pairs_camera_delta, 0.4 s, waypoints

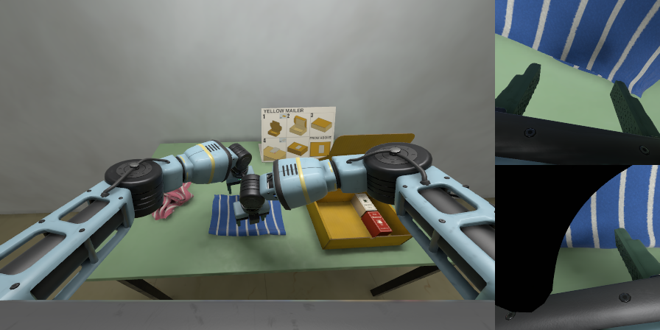R 12 204 614, 0 64 77, 97 -17 15, 80. L -32 105 728, -1 65 76, -97 17 -16, 80. Base. Head 0 42. Camera 1439, 0 -74 -67

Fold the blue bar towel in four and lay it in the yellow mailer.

R: position x=-20 y=+41 z=+47 rotation rx=+0.3 ry=+8.4 rz=+9.8 | L: position x=+20 y=+47 z=+39 rotation rx=+0.7 ry=+8.5 rz=+9.7 | base forward=+0 left=+0 turn_left=+0.0
